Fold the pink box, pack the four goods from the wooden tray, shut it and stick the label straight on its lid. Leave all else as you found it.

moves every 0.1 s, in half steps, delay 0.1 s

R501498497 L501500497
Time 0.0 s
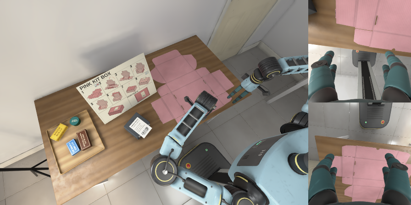C566 R620672345500600500419500441112t519434631i519566631m481566631r481434631e697616345 L552683310500600500581500559112t519566631i519434631m481434631r481566631e508637248

B502495496
B508484488
B516470477
B521459469
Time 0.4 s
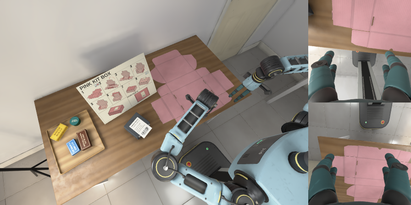C566 R624671348501600501418501443112t519434631i519566631m481566631r481434631e700616347 L555683315500600500582499557112t519566631i519434631m481434631r481566631e509637253

B522455466
B520460469
B515470477
L493496486 B507485489
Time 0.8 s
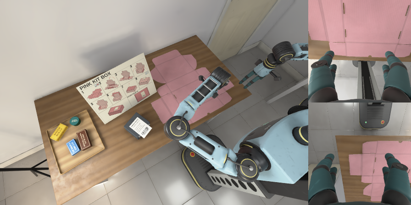C566 R646673369500600499413499451112t519434631i519566631m481566631r481434631e719616357 L574683343499600499587501549112t519566631i519434631m481434631r481566631e521637283

hold
hold
hold
hold
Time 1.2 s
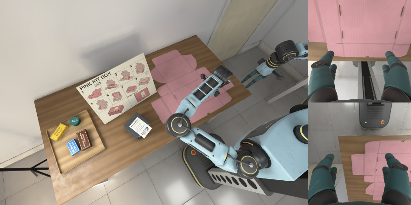C566 R646671368500600500412501452112t519434631i519566631m481566631r481434631e723615359 L574683343500600500588500548112t519566631i519434631m481434631r481566631e523637287

hold
hold
hold
R497498495
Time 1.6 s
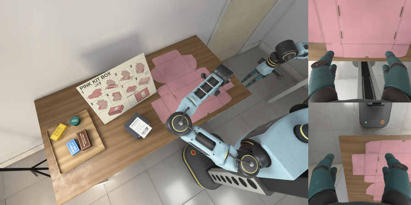C566 R647672369500600500412500452112t519434631i519566631m481566631r481434631e723616359 L575683344500600499588500548112t519566631i519434631m481434631r481566631e523637288

hold
hold
hold
L504500498499500498500
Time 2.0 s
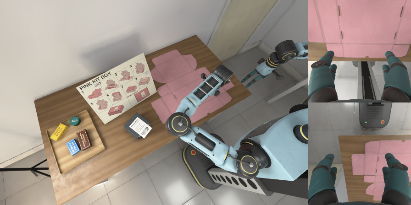C566 R647672369500600500412500452112t519434631i519566631m481566631r481434631e723616359 L575683344500600500588500548112t519566631i519434631m481434631r481566631e523637288

L513502496500500491500
L530506494499500480500
L552510493499498465500e496520495
L576510492498496450500e494522492
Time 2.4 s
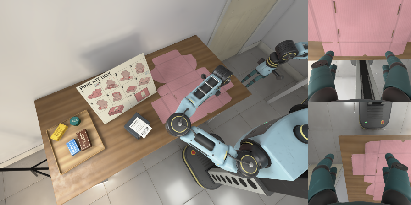C566 R647672369500600500412500452112t519434631i519566631m481566631r481434631e723616359 L578684343506600499587495548112t519566631i519434631m481434631r481566631e523638288

L598502492497494435500e489532486
L616488492498488419500e488542484
L625466497496480404500e487550477
L625442506492468393500e486558471
